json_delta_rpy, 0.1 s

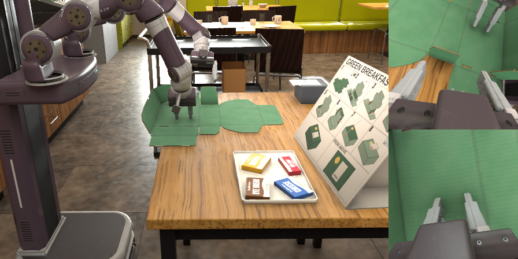R 488 -45 20, 1 51 -86, 100 -1 1, 40. L 558 182 96, 2 -75 -66, -99 -11 10, 94. Base. Camera 559 -1409 520, -2 92 -38, 100 2 -2

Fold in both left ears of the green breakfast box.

{"left": {"position": {"x": 8.7, "y": -14.4, "z": -9.6}, "rotation": {"roll": -0.7, "pitch": 0.7, "yaw": 0.2}}}
